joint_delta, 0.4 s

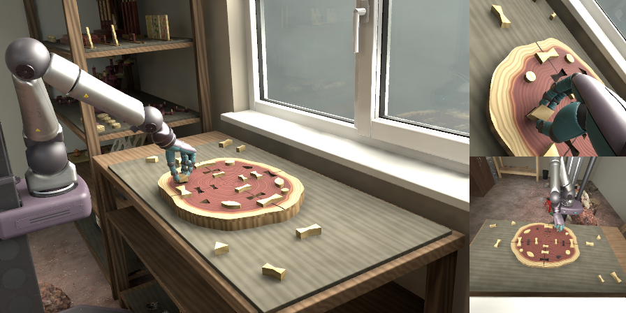R joints 96 33 76 124 -9 22 -44, 424 -118 75, 0 0 -100, 93 37 0, 20, tips 15 29 125, 24 63 126, 7 64 125, -10 43 56, -22 42 51. Torso joints 516. Base. Camera -97 -1412 582, 46 83 -31, 86 -50 -6

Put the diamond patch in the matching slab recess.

R492508491500498495499485t502523493i497488497m499489496r500500500l501500500 B500500500
